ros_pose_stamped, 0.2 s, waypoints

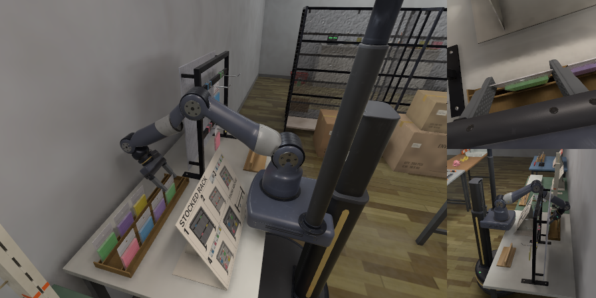R 524 83 122, -63 -3 -77, -4 100 0, 81. Base. Camera 87 706 749, 25 -81 -53, -95 -30 1
pose: {position: {x: 0.5236, y: 0.0835, z: 0.1222}, orientation: {x: 0.020, y: -0.941, z: 0.010, w: 0.337}}
gripper: {position: 0.0806}
base: {forward: 0.0000, left: 0.0000, turn_left: 0.000}

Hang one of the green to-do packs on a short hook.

pose: {position: {x: 0.5223, y: 0.0827, z: 0.1567}, orientation: {x: 0.004, y: -0.942, z: 0.008, w: 0.334}}
gripper: {position: 0.0768}
